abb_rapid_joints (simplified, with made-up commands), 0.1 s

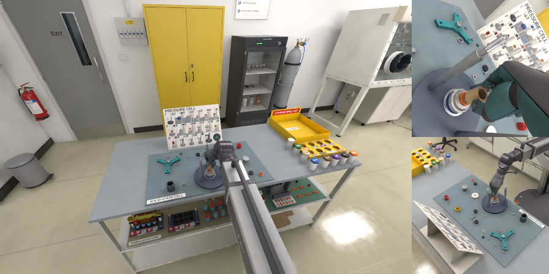R joints -13 96 77 8 -59 -30, 688 180 121, 11 -14 -98, 78 62 0, 1, tips 16 41 122, 15 81 123, 7 32 70, -8 29 64, -17 31 57. Torso joints 609. Base. Camera 42 176 757, 82 4 -57, 5 -100 0
MoveAbsJ [-13.2,96.3,76.8,8.5,-59.2,-30.4], v10, fine, tool0;
g_MoveTo 0.7;
Set_thumb [15.8,40.8,121.7];
Set_index [15.0,80.8,123.1];
Set_middle [6.6,32.4,70.4];
Set_ring [-7.6,29.1,64.2];
Set_little [-17.0,31.2,56.7];
Set_torso [609.4];
Set_base [0.0,0.0,0.0];

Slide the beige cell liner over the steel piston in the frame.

MoveAbsJ [-13.2,95.8,76.1,8.5,-58.7,-30.5], v40, fine, tool0;
g_MoveTo 0.0;
Set_thumb [16.9,54.5,115.9];
Set_index [16.1,67.7,122.8];
Set_middle [6.5,32.0,70.4];
Set_ring [-7.8,29.4,63.1];
Set_little [-16.2,30.4,57.7];
